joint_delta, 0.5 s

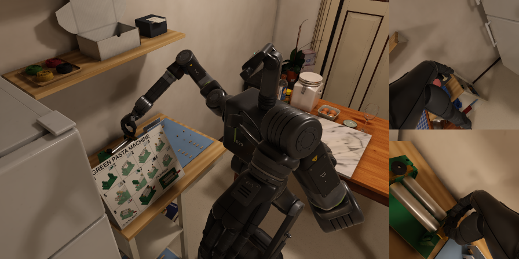R joints 52 110 -84 107 49 -43 83, 260 -654 145, -1 0 -100, 55 -84 0, 19, tips 19 29 124, 20 64 126, 4 62 126, -10 41 62, -22 41 56. L joints 114 36 -48 63 63 -113 17, 514 322 622, 0 0 -100, -100 0 0, 96, tips 15 12 123, 21 -106 124, 4 -106 125, -13 -107 122, -28 -104 102. Torso joints 361. Base. Camera 746 514 1090, -50 -62 -61, -77 63 -2

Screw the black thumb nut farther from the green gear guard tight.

R500500500500500500501509t501494500i503504500m497503500r500500499l500500500 B500500500
